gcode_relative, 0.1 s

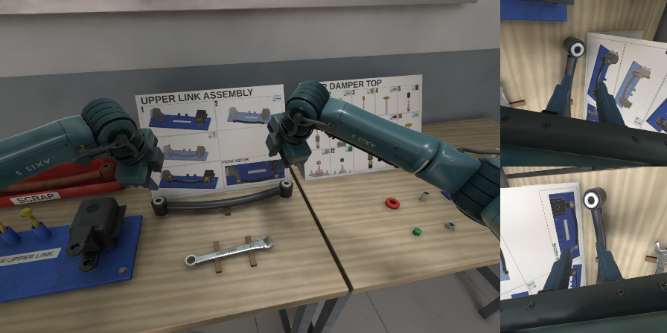R 576 -179 164, 42 8 -90, -89 -17 -43, 35. L 578 115 158, 41 -7 -91, 89 -19 42, 35. Base. Head -11 39. Camera 113 -17 536, 76 -16 -63, -20 -98 0

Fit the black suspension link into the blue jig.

T1 G91 G1 X0.9 Y-2.9 Z-15.5 A0.0 B0.0 C-0.2 S35.5
T2 G91 G1 X1.8 Y-2.8 Z-15.4 A0.0 B0.0 C-0.3 S35.5
